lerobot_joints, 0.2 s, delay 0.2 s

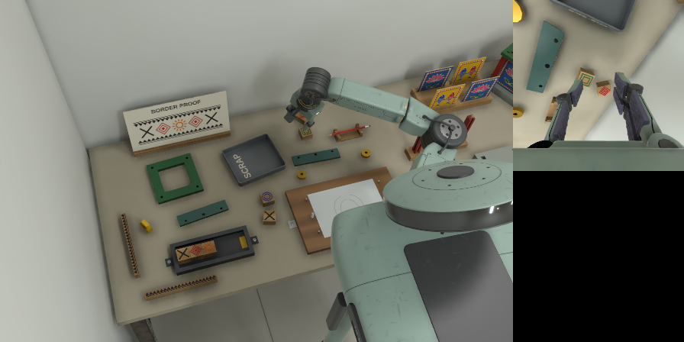R joints 47 96 -79 109 -96 90 -60, 756 67 101, 29 2 -96, 81 53 26, 52. Torso joints 617. Base. Camera -251 450 1446, 53 -13 -84, -21 -98 2
{"j1.pos": 47.1, "j2.pos": 95.6, "j3.pos": -79.0, "j4.pos": 109.4, "j5.pos": -95.7, "j6.pos": 90.0, "j7.pos": -59.6, "grip.pos": 44, "t1.pos": 617.3, "forward.pos": 0.0, "left.pos": 0.0, "turn_left.pos": 0.0}

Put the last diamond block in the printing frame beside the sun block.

{"j1.pos": 37.6, "j2.pos": 96.3, "j3.pos": -84.1, "j4.pos": 85.5, "j5.pos": -90.4, "j6.pos": 95.7, "j7.pos": -79.9, "grip.pos": 44, "t1.pos": 617.3, "forward.pos": 0.0, "left.pos": 0.1, "turn_left.pos": 0.0}
